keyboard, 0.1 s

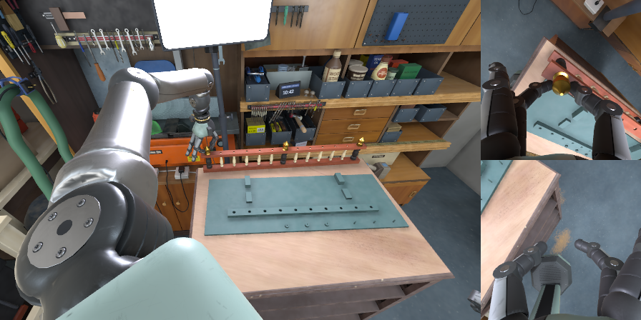R 492 491 83, 32 90 28, 66 0 -75, 40, tips 0 -30 145, 23 102 129, 0 28 147, -23 103 129. L -148 575 708, 0 100 1, 79 -1 62, 19, tips 0 20 144, 23 -84 143, 0 -17 146, -23 -79 145. Base. Head 48 42. Camera 710, 0 67 74, 100 0 0

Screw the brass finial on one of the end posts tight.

L> e12 x14
